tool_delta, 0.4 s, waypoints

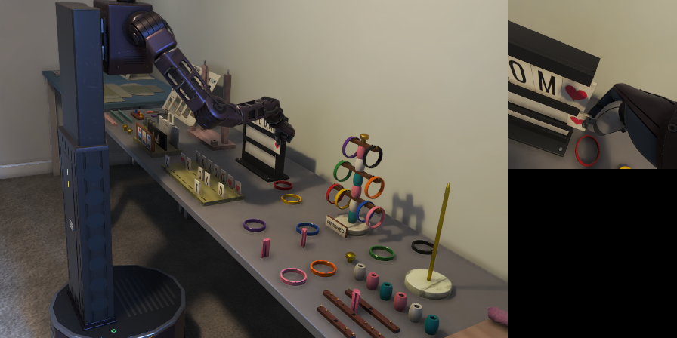R 139 588 1890, -14 94 32, 92 1 38, 0, tips 13 31 105, 14 43 105, 6 37 55, -9 35 49, -18 34 44. Base. Camera 738, 2 35 94, 100 -6 0

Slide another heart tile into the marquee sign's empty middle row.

R512499507499500500500t501508497i501495498m500500501r500499501l500500500 B500500500
